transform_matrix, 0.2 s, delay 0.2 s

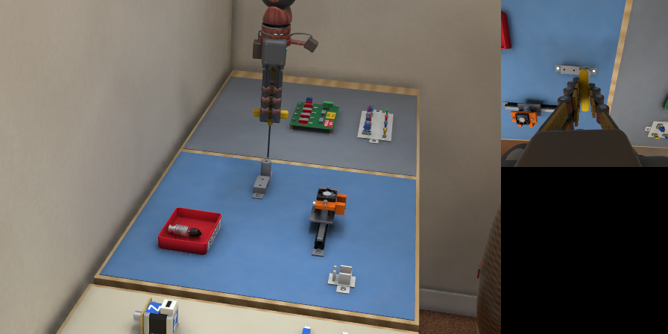R 707 98 172, 1 0 -100, 36 -93 0, 14. Camera 54 1682 844, 36 -83 -43, -91 -42 4
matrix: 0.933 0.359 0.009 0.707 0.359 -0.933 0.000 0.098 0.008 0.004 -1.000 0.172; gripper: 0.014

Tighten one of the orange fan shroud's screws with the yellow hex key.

matrix: 0.368 0.930 0.000 0.644 0.930 -0.368 -0.003 0.151 -0.003 0.001 -1.000 0.190; gripper: 0.000
